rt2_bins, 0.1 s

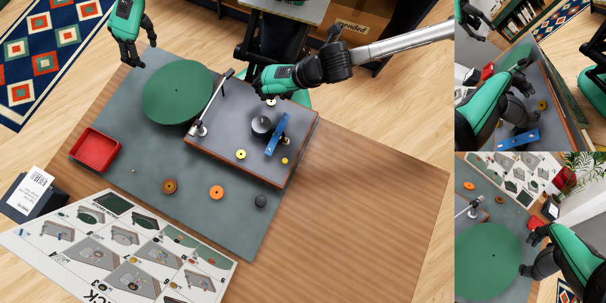R 441 -229 1050, -1 0 -100, 100 -8 -1, 48, tips 15 15 125, 24 79 126, 7 79 125, -10 40 66, -21 39 59. L 381 97 961, 1 -1 -100, -3 100 -1, 36, tips 15 -21 125, 23 -72 126, 6 -73 126, -10 -40 66, -22 -39 60. Base. Camera 745 163 1588, -25 -18 -95, -40 92 -6

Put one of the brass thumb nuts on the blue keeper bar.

0 128 128 128 128 128 128 126 128 128 128 128 128 128 128 128 128 128 128 128 128 128 128 128 127 124 128 128 128 159 128 128 128 128 128 128 128 128 128 128 128 128 128 128 128 128 128 128
